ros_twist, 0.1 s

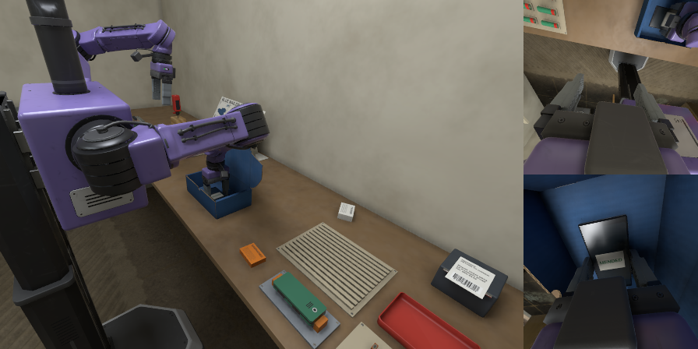R 427 49 17, 0 0 -100, 100 1 0, 68. L 325 259 363, -14 0 -99, 0 -100 0, 94. Base. Camera 14 -712 563, 57 68 -46, 78 -62 5

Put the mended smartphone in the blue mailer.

right_twist: {linear: {x: 0.001, y: 0.001, z: -0.003}, angular: {x: 0.00, y: 0.00, z: 0.00}}
right_gripper: {position: 0.082}
left_twist: {linear: {x: 0.000, y: 0.000, z: 0.000}, angular: {x: 0.00, y: 0.00, z: 0.00}}
left_gripper: {position: 0.094}
cmd_vel: {linear: {x: 0.000, y: 0.000}, angular: {z: 0.00}}
